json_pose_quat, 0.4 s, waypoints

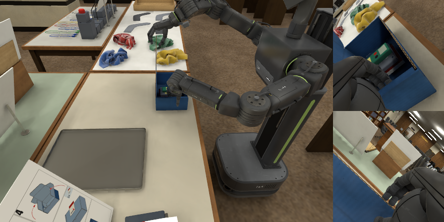R 664 -61 297, 30 2 -95, 95 7 30, 26, tips 13 20 104, 18 58 105, 3 59 105, -11 59 102, -23 61 92. L 567 82 60, -3 0 -100, -7 100 0, 39, tips 13 -13 105, 17 -65 105, 3 -65 105, -11 -66 103, -23 -68 92. Base. Camera 657 838 642, -4 -76 -65, -100 4 1
{"right": {"position": [0.664, -0.061, 0.297], "rotation": [0.104, 0.672, 0.724, 0.112], "gripper": 0.026, "thumb": [0.013, 0.020, 0.104], "index": [0.018, 0.058, 0.105], "middle": [0.003, 0.059, 0.105], "ring": [-0.011, 0.059, 0.102], "little": [-0.023, 0.061, 0.092]}, "left": {"position": [0.567, 0.082, 0.060], "rotation": [0.016, 0.034, -0.999, 0.001], "gripper": 0.039, "thumb": [0.013, -0.013, 0.105], "index": [0.017, -0.065, 0.105], "middle": [0.003, -0.065, 0.105], "ring": [-0.011, -0.066, 0.103], "little": [-0.023, -0.068, 0.092]}, "base": [0.000, 0.000, 0.000]}

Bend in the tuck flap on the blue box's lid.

{"right": {"position": [0.665, -0.062, 0.291], "rotation": [0.105, 0.672, 0.724, 0.113]}, "left": {"position": [0.567, 0.081, 0.060], "gripper": 0.040, "little": [-0.023, -0.067, 0.092]}}
